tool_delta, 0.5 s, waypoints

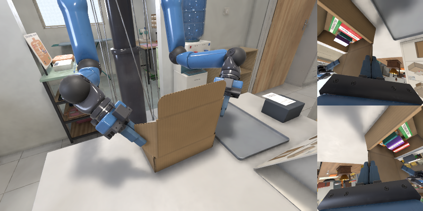R -66 306 329, 70 70 -14, 27 -7 96, 7. L 200 304 449, -37 70 -62, 89 7 -45, 7. Base. Camera 1234, -3 51 86, 100 5 0

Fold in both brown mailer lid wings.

R494525508555500549499 L494474508445500451497
